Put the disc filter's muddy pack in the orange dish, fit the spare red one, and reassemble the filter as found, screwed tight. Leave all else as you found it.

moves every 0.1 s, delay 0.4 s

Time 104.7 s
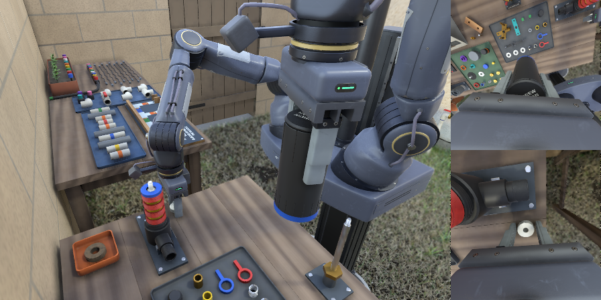C532 R467637395500600500455500589035e475543464 L524548320500600500488500599057e585488371

hold
hold
hold
hold
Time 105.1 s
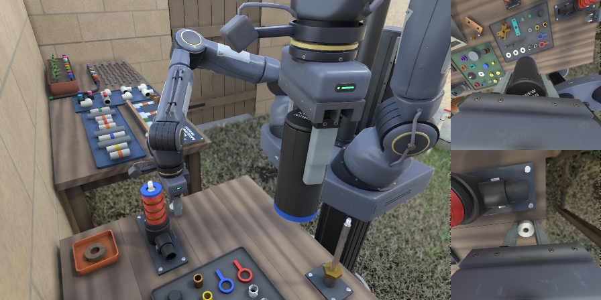C532 R467637395500600500455500589033e475543465 L524548320500600500488500599057e584488371

hold
R501493500500498501500
R500484498500495501500
R499470494500491500500
R498460490500488500500
R498453487500486500500
R498450485500484500500
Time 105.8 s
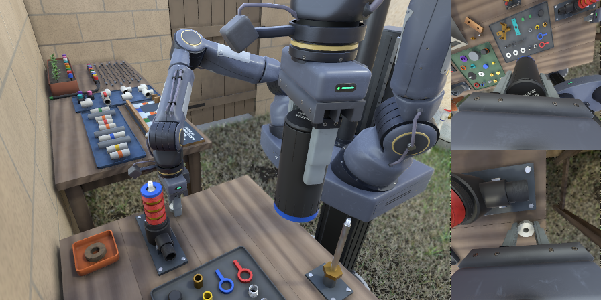C532 R466636395500600500454500589033e475542465 L524548320500600500488500599057e584488371

R497450485500484500500e506490492
R497450484500484500500
R496452482500484500500
R495457479500485500500
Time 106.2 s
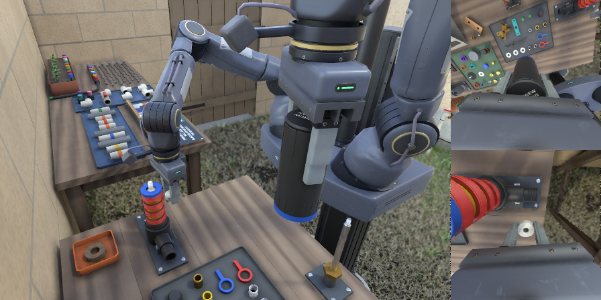C532 R466620391500600499439500580033e477536464 L524548320500600500488500599057e584488371

R494467474500485500500
R494477470500486500500
R495489475500490501500
R496496483500495501500
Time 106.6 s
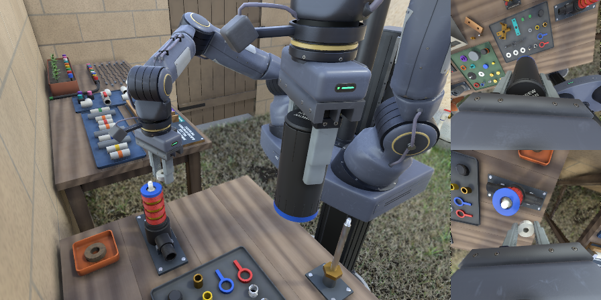C532 R464599383500600499422500563033e481531460 L524548320500600500488500599057e584488371

R498499492
R500499498500499500500
hold
hold
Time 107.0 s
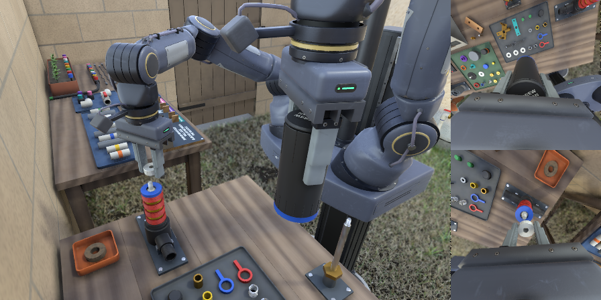C532 R461588372500600500411500546033e484532447 L524548320500600500488500599057e584488371

hold
hold
hold
R501501501
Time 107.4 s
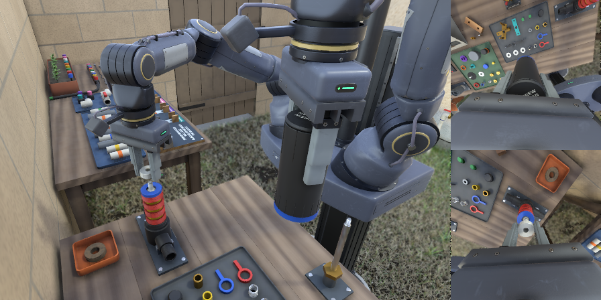C532 R460588369500600500410500544033e485533444 L524548320500600500488500599057e585488371

R501504501
R501508502
R500510502
R500511501
R501510501
R501507501
R501504501
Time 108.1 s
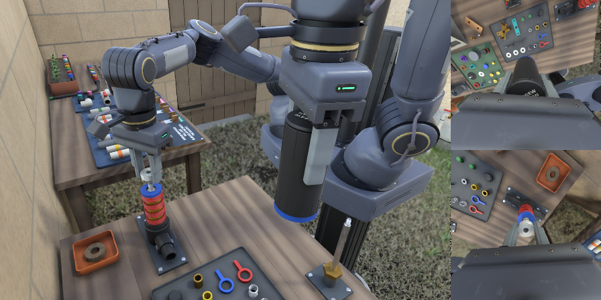C532 R460590369500600500410500544033e485534444 L524548320500600500488500599057e585488371

R501502501
hold
hold
R501501501499518500500e499501500
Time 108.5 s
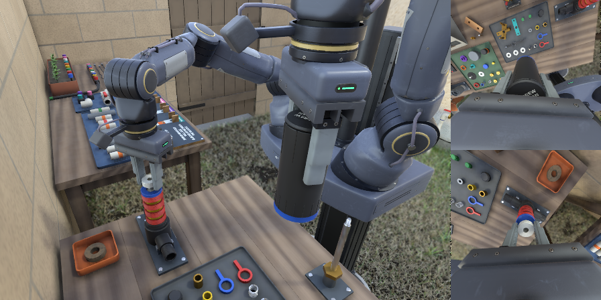C532 R460595369500600500410500544033e484535444 L524548320500600500488500599057e585488371

R501501501500537501500
R501501501500548500500
R501501501500553500500e502498499
R501501501500555500500
R501501501500555500500
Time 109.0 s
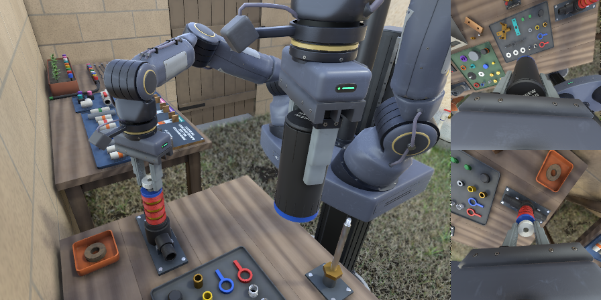C532 R460595369500600500415500553032e484535445 L524548320500600500488500599057e585488371

R501501501500556500500
R501501500500555500500
R501501500500556500500e503497497
R501501500500555500500
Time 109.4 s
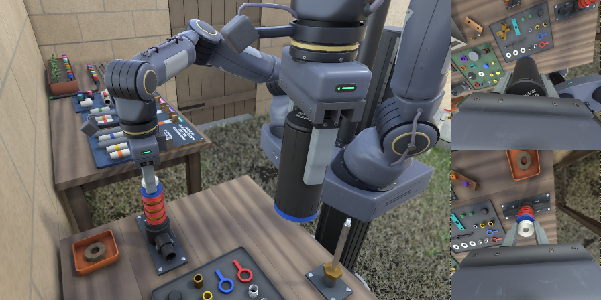C532 R460595370500600500474500596032e485534444 L524548320500600500488500599057e584488371

R501501500500555500500
R501501500500556500500
R501501500500556500500
R501501499500555500500
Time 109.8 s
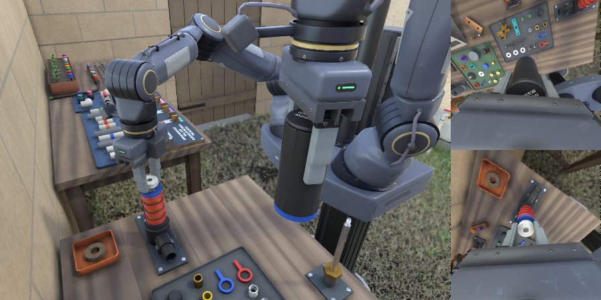C532 R460595370500600500552500585032e487531444 L524548320500600500488500599057e584488371

R501501499500555500500e504498496
R501502499500556500500
R500502499499555500500
R500502499499555500500
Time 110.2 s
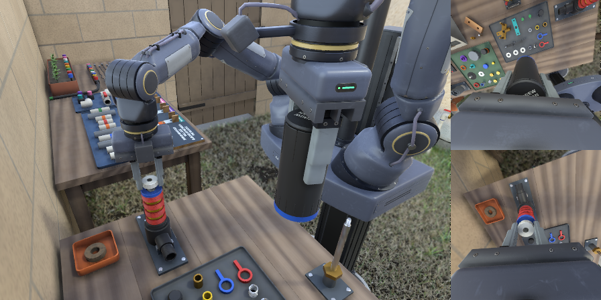C532 R460595370500600500598500520032e489528443 L524548320500600500488500599057e584488371

R500502499500555500500
R500502500500555500500
R500502500499555500500e505497496
R500502500500555501500
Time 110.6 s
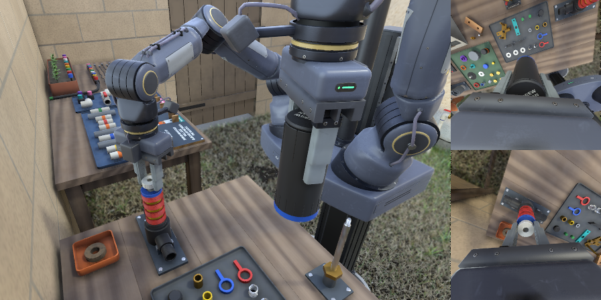C532 R460595370500600500582500442032e491525441 L524548320500600500488500599057e584488371

R499501500500556501500
R499501500499555500500
R500501500499555500500e504497496
R500501501500555500500
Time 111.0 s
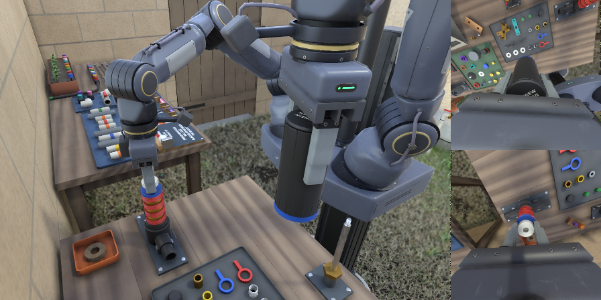C532 R461595370500600500515500401032e494523439 L524548320500600500488500599057e584488371

R500501501500556500500
R500501501500556501500
R500500501500556501500
R500500501500554500500
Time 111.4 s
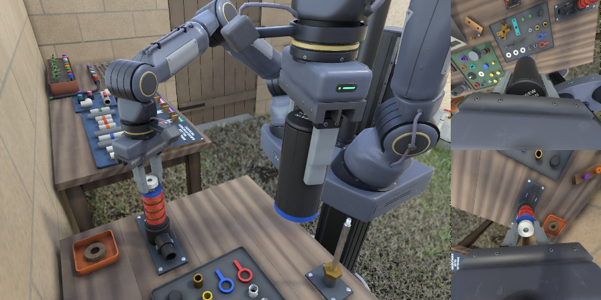C532 R461595370500600500439500421032e497521437 L524548320500600500488500599057e584488371

R500500501500544500500e504500496
R500499501500533500500
R501499501500525500511e509498492
R501499501500514500500
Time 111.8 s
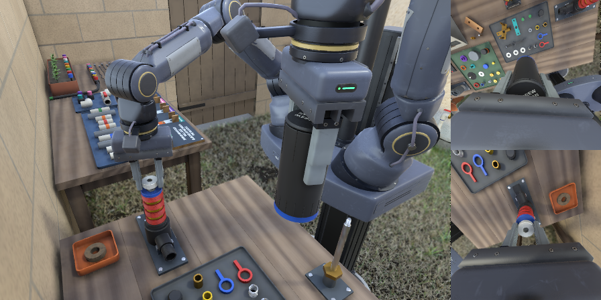C532 R460595369500600500400500491032e501519435 L524548320500600500488500599057e584488371

R501499501500505500500
hold
R500499502500495500500
R501499501500479500500
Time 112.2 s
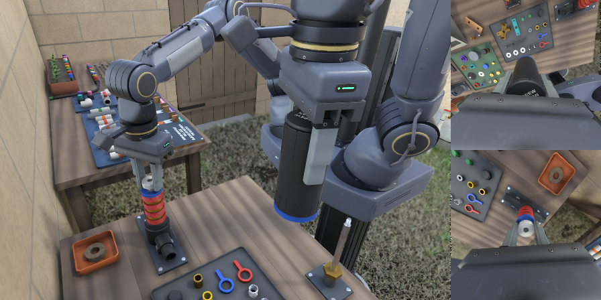C532 R460595369500600500410500544032e504518433 L524548320500600500488500599057e584488371

R501499501500463500500
R501499501500453500500
R500500502500448500500
R500499501500446500500
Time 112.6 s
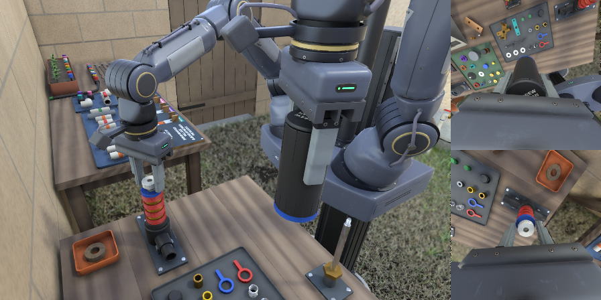C532 R460595369500600500411500546043e504518432 L524548320500600500488500599057e584488371

R500499501500446500500
R501499501499445500500
R501500502499445500500
R501499502500445500500
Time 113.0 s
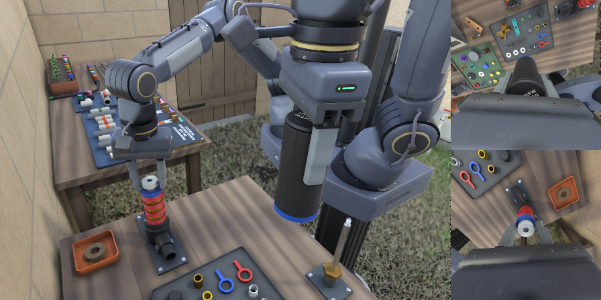C532 R460595369500600500402500482043e502519434 L524548320500600500488500599057e585488371

R501499501500445500500
R501500501500445500500
R501500501500445500500
R500499501500444500500e490509505
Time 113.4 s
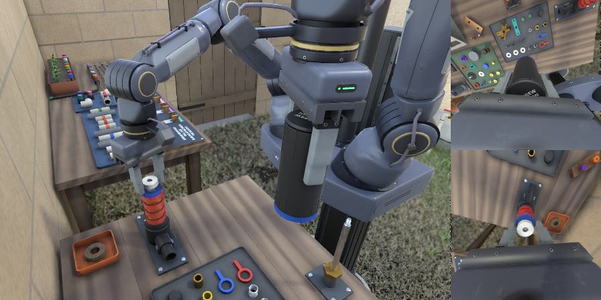C532 R460595369500600499445500416043e499520436 L524548320500600500488500599057e585488371

R500499501500446500500
R500500502500446500500
R501499501500446500500
R501499501500445500500
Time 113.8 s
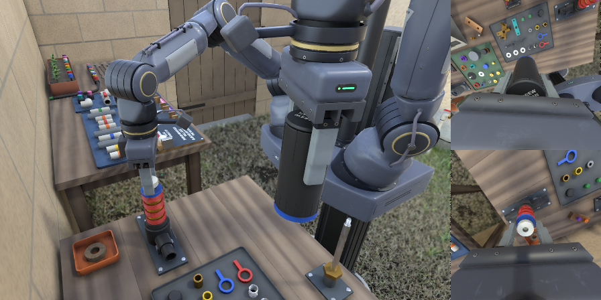C532 R460595369500600500524500403043e496522438 L524548320500600500488500599057e585488371

R501499501499446500500
R501499501499446500500
R501499501500444500500
R501500501500446501500e493509502
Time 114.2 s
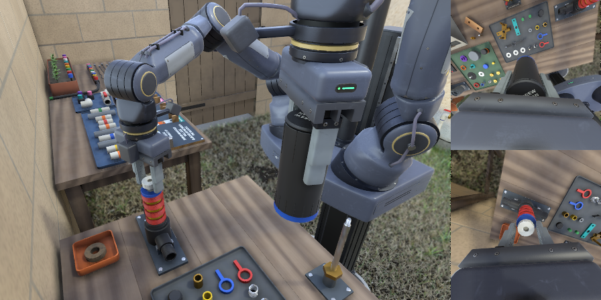C532 R460595370500600500587500451043e492524440 L524548320500600500488500599057e585488371

R501500501500446501500
R500499502500445500500
R501499501500444500500
R501499501500445500500
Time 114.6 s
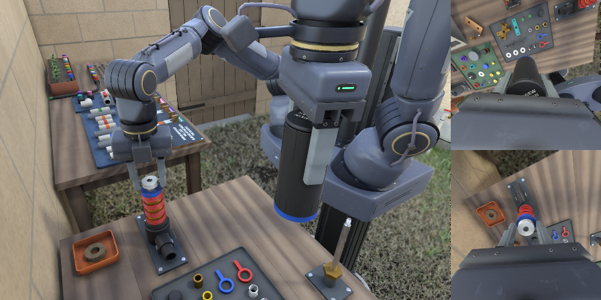C532 R460595369500600500595500530043e490526442 L524548320500600500488500599057e585488371

R501499501500445500500
R500499501500445500500e494509502
R501500501500445500500
R500500501500445500500
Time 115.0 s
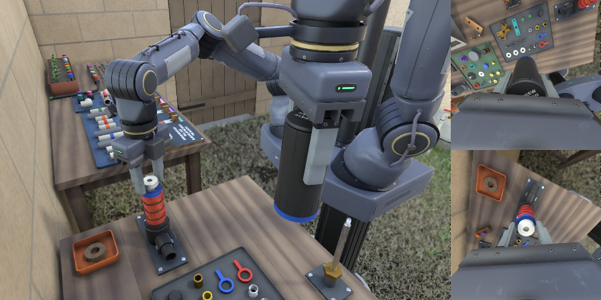C532 R460595370500600500545500590043e488529443 L524548320500600500488500599057e585488371

R501499501499447500500
R501499501499452500500
R501499501500463500500
R501499501500479500500
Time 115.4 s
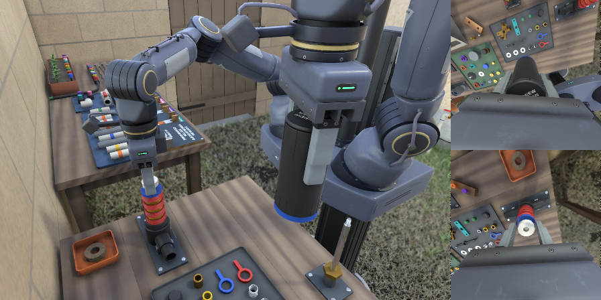C532 R460595370500600500465500594043e486532444 L524548320500600500488500599057e585488371

hold
hold
R501499501500500500460
R501500501500500500460
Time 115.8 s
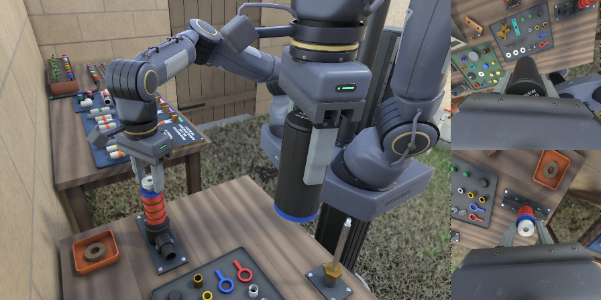C532 R460595369500600500413500550043e484534444 L524548320500600500488500599057e585488371

R501500501500501500460
hold
R500499501500500500465
R501499501
hold
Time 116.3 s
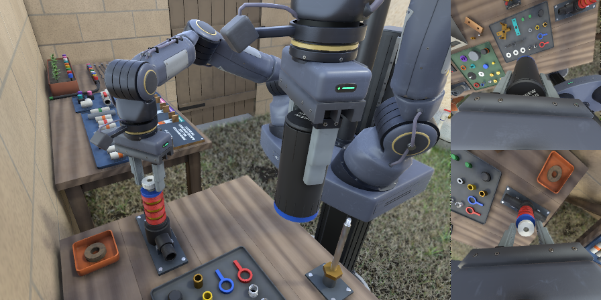C532 R460595369500600500410500544043e484534445 L524548320500600500488500599057e585488371

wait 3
R501499501500518500500e500502499
R501499501500537500500
R501499501500548500500
R501499501500553500500
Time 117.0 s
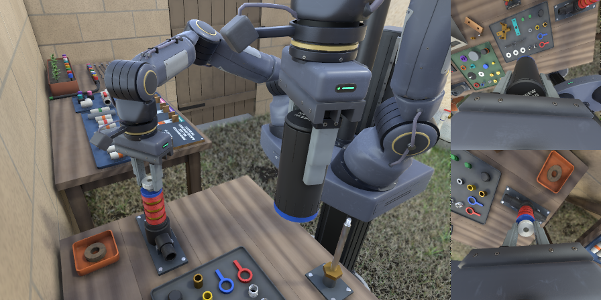C532 R460595369500600500410500544032e484534445 L524548320500600500488500599057e585488371

R501499501500555500500e503497497
R501499501500554500500
R501499501500555500500
R501499500500555500500
